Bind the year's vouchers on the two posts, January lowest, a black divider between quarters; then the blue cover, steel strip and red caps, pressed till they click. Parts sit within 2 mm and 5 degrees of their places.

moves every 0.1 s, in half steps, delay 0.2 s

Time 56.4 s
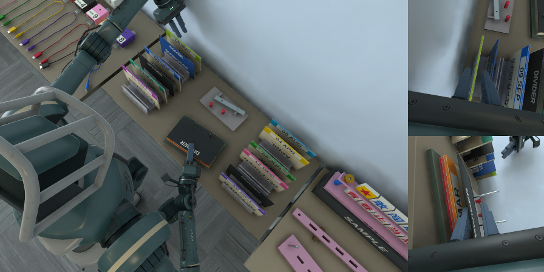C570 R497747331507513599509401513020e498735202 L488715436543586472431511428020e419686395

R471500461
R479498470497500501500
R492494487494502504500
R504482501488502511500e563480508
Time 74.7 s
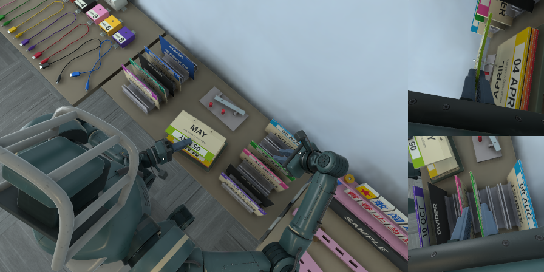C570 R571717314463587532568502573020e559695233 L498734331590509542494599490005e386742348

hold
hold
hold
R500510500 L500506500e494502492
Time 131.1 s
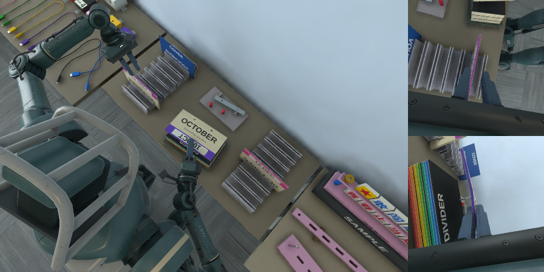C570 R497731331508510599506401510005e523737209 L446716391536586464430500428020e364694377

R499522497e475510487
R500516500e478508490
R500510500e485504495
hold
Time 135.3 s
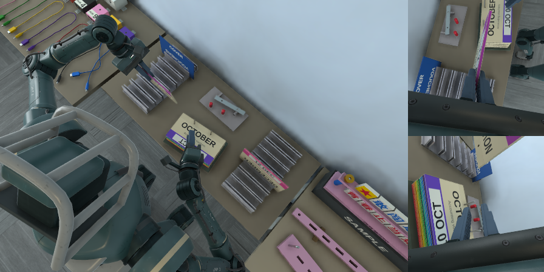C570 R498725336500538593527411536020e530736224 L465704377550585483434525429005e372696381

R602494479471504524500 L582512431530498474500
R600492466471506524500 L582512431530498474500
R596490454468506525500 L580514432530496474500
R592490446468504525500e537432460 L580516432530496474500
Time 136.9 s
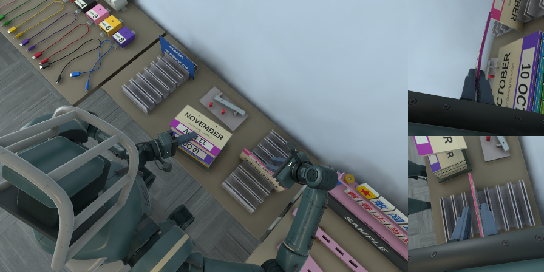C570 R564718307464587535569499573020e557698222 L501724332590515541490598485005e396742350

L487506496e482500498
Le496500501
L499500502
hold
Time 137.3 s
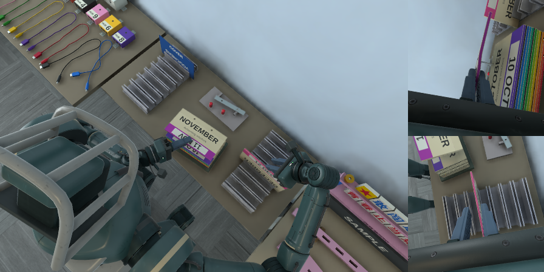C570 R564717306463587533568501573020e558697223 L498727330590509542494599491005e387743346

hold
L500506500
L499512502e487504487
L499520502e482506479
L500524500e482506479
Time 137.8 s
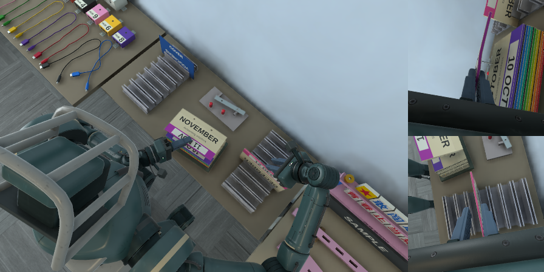C570 R564717306463587533568501573020e558697223 L498728331590510542494599490005e387743346

L500524500e483504482
L500524500e484504480
L500520500e485504480
L500516500e489504484
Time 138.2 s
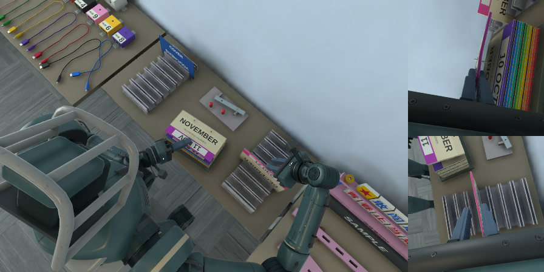C570 R564717306463587533568501573020e558697223 L498733331590509542494599491005e383744342

Le493504489
L500502500
hold
R500500500
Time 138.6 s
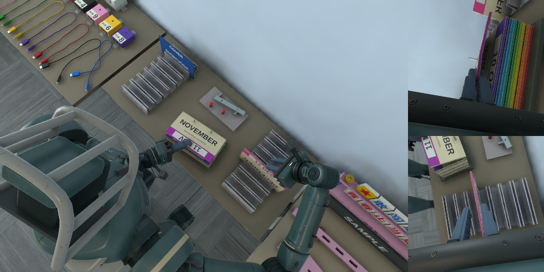C570 R564717306463587533568501573020e558697223 L498736331590509542494599491005e381745338

R500502500 L500500500500500500515
R500512500
R500524500499502502500
R502546501
R502562501
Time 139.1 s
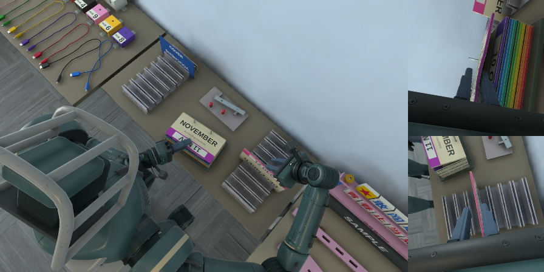C570 R564718306463587533568501573020e557698223 L498736331590509542494599490020e381745338

R502570501
R500566500
R500552500
R500532500
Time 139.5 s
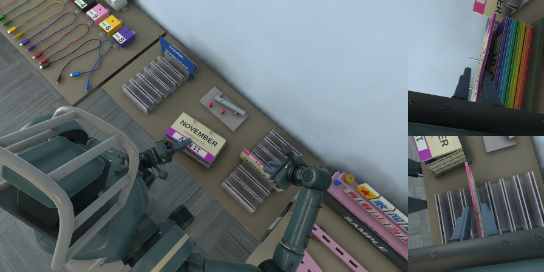C570 R564730306463587533569502572020e556702221 L498736331590509542494599490020e381745338

R500516500
hold
hold
R500498500500500500480
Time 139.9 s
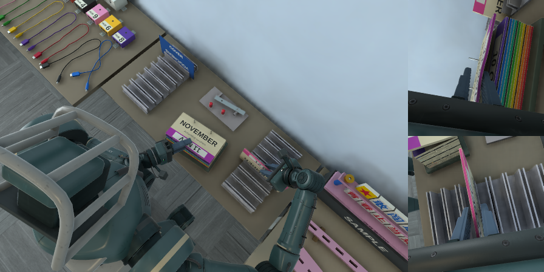C570 R564738306463587533569502572020e554704220 L498736331590509542494599490020e381745338

hold
hold
hold
hold
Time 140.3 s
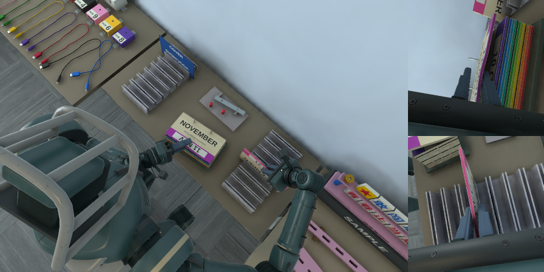C570 R564738306463587533569502572005e555704220 L498736331590509542494599490020e381745338

hold
L494502492500508500500
L490502486500518500500e473486512
R500500500 L484500478500528500500e454480510
R500498500 L480500472500534500500e447474512
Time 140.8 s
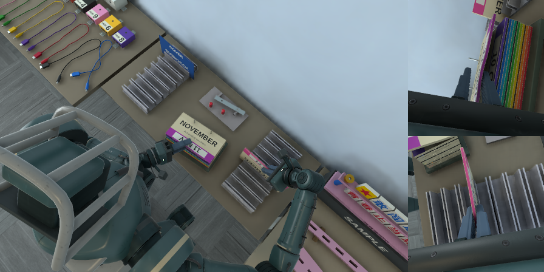C570 R564738306463587533569502572005e555704220 L497736330591509540494599491020e380744339

R500484500 L481498468500536500500e453472520
R500462500 L485496470500534500500e466472525
R500434500 L492490478500524500500e485482520
R498410499 L502486488500512500500e500494513
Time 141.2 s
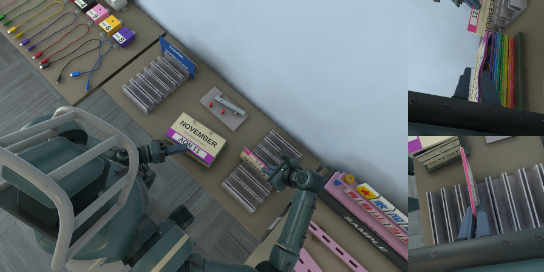C570 R564737306463587533569502572005e555704221 L493736325598510518492599492020e370739342

R498398499 L511472497e515502511
R497398501 L518460504e529504520
R489412507503500499500 L523456512497500501500
R476430515506498496500 L528458522496500505500
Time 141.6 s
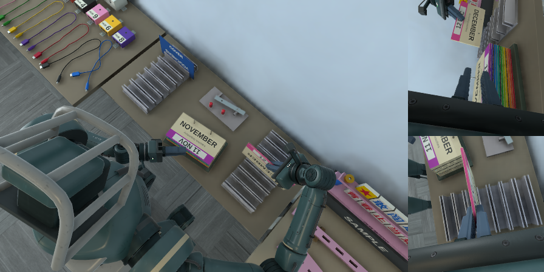C570 R564719306463587533569502572005e557698223 L493733322599509507491599493020e369737345

R454460525511498491500 L535458535490498511500
R434486535518498485500 L538460544484496518500
R421500541525498481500 L535470552479496525500e568460574
R414504543528496480500 L528484560478498528500e553446575
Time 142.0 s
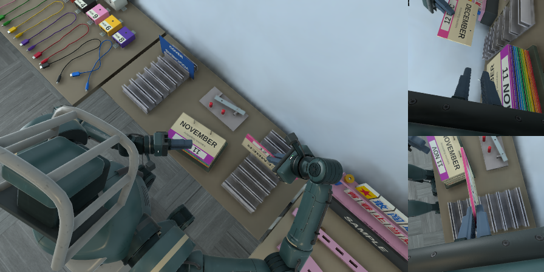C570 R559704309466587537569496573005e559694227 L499723326599514507487599489020e380736355

R411508544529496478500 L516494584475496530500e522430573
R411510546529496476500 L502500600475496530500
R413512547529496476500 L490500606475496530500
R413514547529496478500 L480498603475496530500
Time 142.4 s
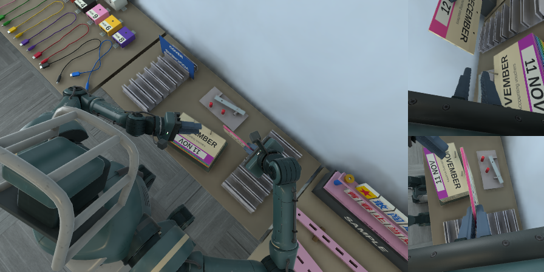C570 R541705318479582553564471571005e557699225 L506719340594534505469591474020e391725370

R415516547529496478500 L473498600475494530500
R414516549529496476500 L467498599473494531500
R416518550529496476500 L465496598473496529500
R420520549529496478500e471546556 L467496599475496530500
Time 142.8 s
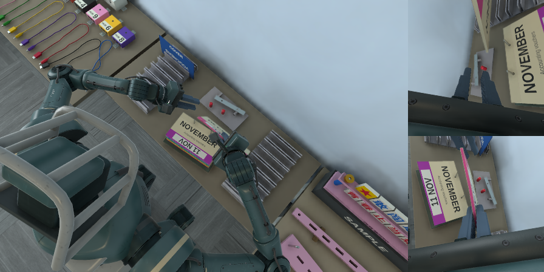C570 R521708329491572569555446563005e555706232 L502719363584554501451576457020e385708380

R434520539529496478500e468546538 L468496597475496530500
R449520525529496476500e459558516 L468494597475496530500
R469520511529498476500e456564485 L468496597475496530500
R485522499529498476500 L469496597475496530500
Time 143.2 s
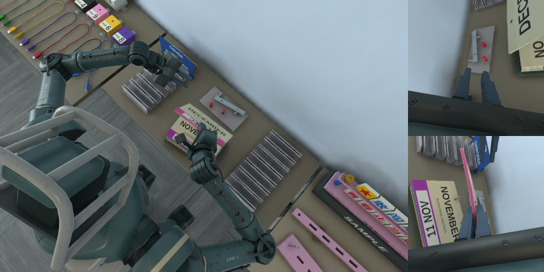C570 R504712338499556583542425551005e549716243 L494718385570571492439554442020e384699384

R495524490529498476500 L471498598475496530500
R496524486529496476500 L471498598475494530500
R496528486527496477500 L475498588478494527500e572458512
R496532486523498480500e458532429 L478498577484496524500e575450508
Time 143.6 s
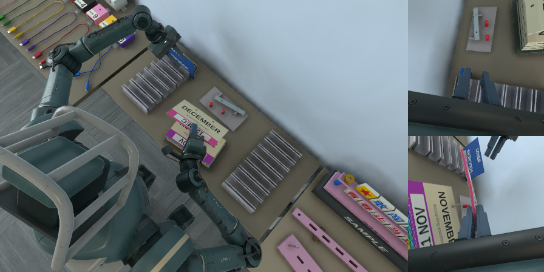C570 R499717339506536593527410533005e541727235 L488717406554581478431528433020e393694387

R496534482523498482500e444538428 L482500568487496521500
R496536480520498484500e438534428 L485500552490496516500
R496530480515498488500e444522439 L489500534494498511500
R496516480506500494500 L494500517
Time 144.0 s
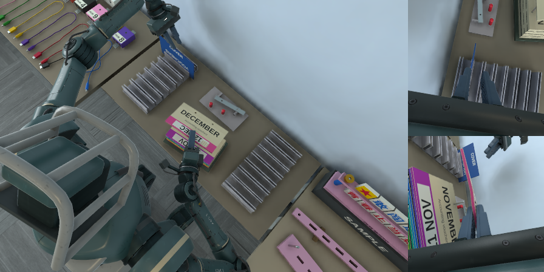C570 R498724335507517598512402516005e532734220 L483716424540586467430505429020e410684388

R498506482 L498502506
R499500491
hold
hold
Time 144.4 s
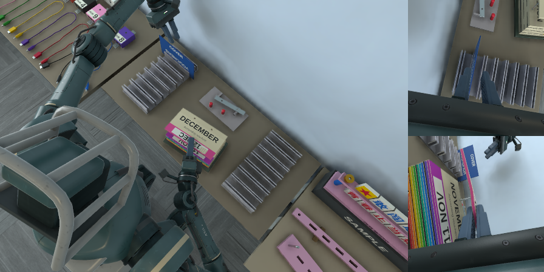C570 R497728331507510599506401510005e525737210 L481715428536586465430500428020e417680388

R499506502503500499500
R499512502
R499518502
R499522502
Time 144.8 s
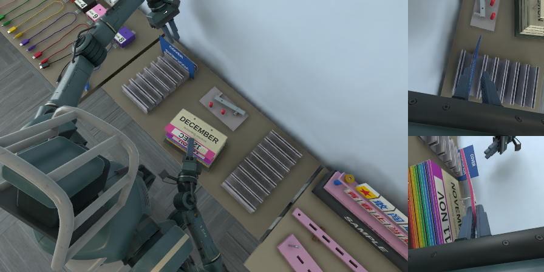C570 R497728331508510599506401509005e524737209 L481716428536586465430500428020e417680388

R498524499e477510488
R500522500e473510487
R500518500e478508490
R500514500e487504494
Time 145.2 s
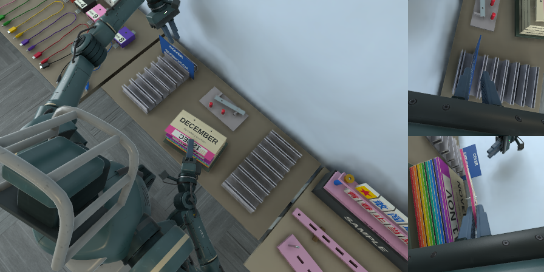C570 R497733331508509599506401509005e520738207 L481716428536586465430500428020e417680388

R500508500e495502496
Re499500497
hold
hold
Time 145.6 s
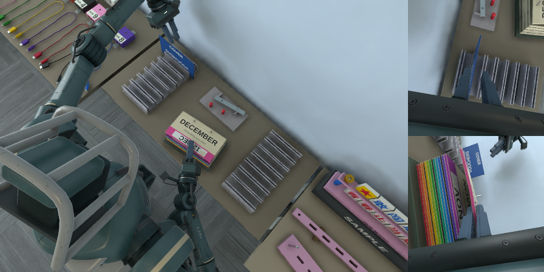C570 R497736331508509599506401509005e517739206 L481716428536586465430500428020e417680388

R500500500500500500515 L500512500
L498526499
L500546500
L500560500
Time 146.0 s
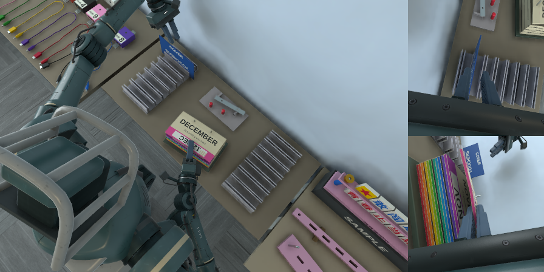C570 R497736331508509599506401509006e517739206 L481716428536586465430500428020e417680388

L500568500
L500566500
L500552500
L500532500
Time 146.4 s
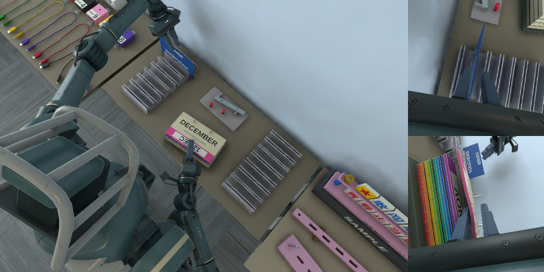C570 R497736331508509599506401509020e517739206 L481728428536586465430500428020e416686387

L500516500
hold
hold
L500498500500500500480
